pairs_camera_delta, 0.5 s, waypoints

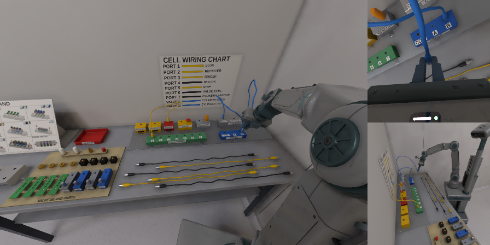R 315 21 633, -10 43 90, 95 32 -5, 11. Base. Head 14 37. Camera 579, 0 -80 -61

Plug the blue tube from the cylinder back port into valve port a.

position x=+20 y=-7 z=+56 rotation rx=+15.5 ry=-3.2 rz=-15.0 grip=-10 | base forward=+0 left=+0 turn_left=+0.0 | head pan=+0.0 tilt=+0.1
